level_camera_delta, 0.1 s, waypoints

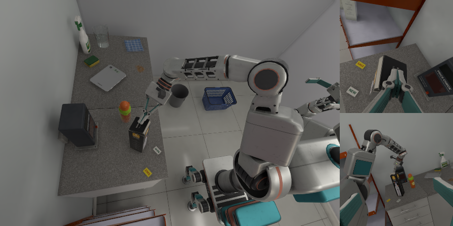R 789 446 440, -100 7 -7, -6 9 99, 144. L -5 644 317, -41 71 -57, -88 -16 44, 0. Camera 977, 17 86 49, 98 -19 0

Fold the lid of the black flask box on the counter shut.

R500500500500500500500 L508524496499501500500
